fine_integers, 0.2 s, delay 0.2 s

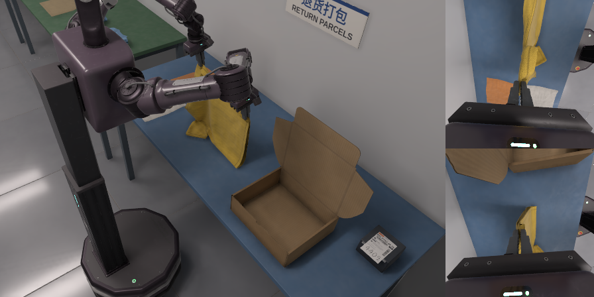R 520 -237 1078, 17 0 -98, -98 -1 -17, 4. L 518 79 1164, 18 0 -98, -98 -1 -18, 4. Base. Camera -291 -1102 2042, 45 56 -70, 80 -60 4
52035,-23688,107779,-21405,21185,-1852,435,51833,7934,116386,-21313,21194,-1903,383,0,0,0

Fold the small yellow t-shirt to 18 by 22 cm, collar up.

55414,-23613,104664,-21171,20957,-2317,592,55222,7911,113380,-21094,20967,-2332,0,-1,-3,0
